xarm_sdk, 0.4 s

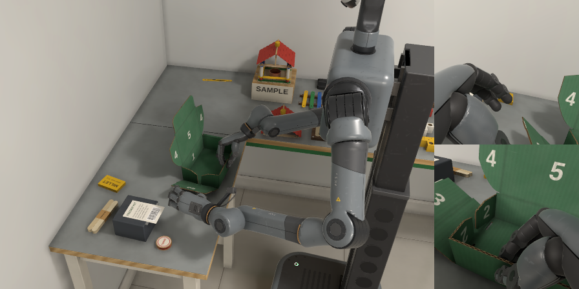R 449 -11 50, 0 50 -86, 100 5 2, 0, tips 17 39 123, 24 52 124, 6 52 124, -13 51 120. L 506 235 109, 41 -78 -47, -91 -29 -30, 61, tips 17 -9 124, 27 -85 125, 6 -86 125, -16 -87 121. Base. Camera 83 1265 1152, 24 -76 -61, -96 -30 -1
right.set_servo_cartesian([449.3, -11.1, 49.9, 178.4, -30.1, 93.5])
right.set_gripper_position(0)
right.move_thumb(16.5, 39.0, 122.9)
right.move_index(24.0, 52.5, 123.6)
right.move_middle(5.6, 52.0, 124.3)
right.move_ring(-13.0, 51.2, 120.1)
left.set_servo_cartesian([506.4, 234.7, 109.1, -147.6, -55.8, -99.8])
left.set_gripper_position(537)
left.move_thumb(16.8, -8.6, 123.9)
left.move_index(27.1, -85.3, 124.9)
left.move_middle(5.6, -86.3, 124.9)
left.move_ring(-16.2, -86.9, 121.0)
base.move(0.0, 0.0, 0.0)

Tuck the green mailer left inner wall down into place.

right.set_servo_cartesian([448.2, -11.5, 43.3, 179.0, -29.8, 93.2])
right.move_thumb(19.9, 68.8, 108.1)
right.move_index(23.0, 36.4, 115.6)
right.move_middle(5.6, 41.9, 119.7)
right.move_ring(-13.1, 47.4, 118.2)
left.set_servo_cartesian([510.2, 203.8, 69.7, -132.2, -58.9, -106.0])
left.set_gripper_position(563)
left.move_thumb(16.8, -6.5, 123.9)
left.move_index(27.1, -86.9, 124.9)
left.move_middle(5.6, -86.9, 123.9)
left.move_ring(-16.7, -87.3, 121.0)
